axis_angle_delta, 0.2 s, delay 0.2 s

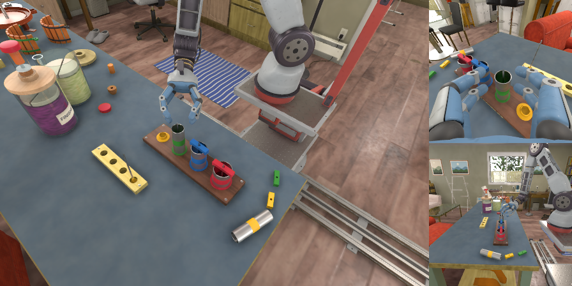R 695 -109 140, 70 57 -43, 64 -77 1, 50, tips 18 -33 147, 18 33 146, -18 33 147, -18 -33 147. Camera 1034 262 623, -52 -37 -77, -64 77 6

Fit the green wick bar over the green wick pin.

position: -1.8 3.4 9.2; rotation: -0.61 0.77 -0.18 11.2; gripper: 3.0; thumb: 0.0 1.0 0.0; index: 0.0 -1.1 0.1; middle: 0.0 -0.9 0.0; ring: 0.0 0.9 0.0
